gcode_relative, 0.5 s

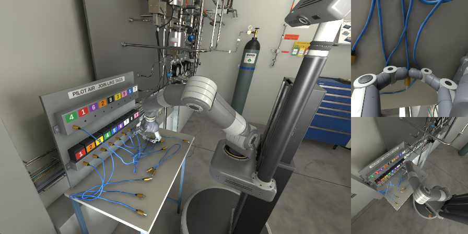R 582 38 749, 14 -12 -98, 99 10 12, 0, tips 0 -14 157, 30 115 165, 0 8 160, -30 115 165. Camera 97 750 1353, 36 -82 -45, -90 -43 6

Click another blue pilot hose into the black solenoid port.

G91 G1 X-17.1 Y-0.6 Z14.0
M100 (thumb) 0.0 1.6 -1.3
M100 (index) 0.0 -11.7 7.1
M100 (middle) 0.0 -1.8 0.0
M100 (ring) 0.0 -11.7 7.2
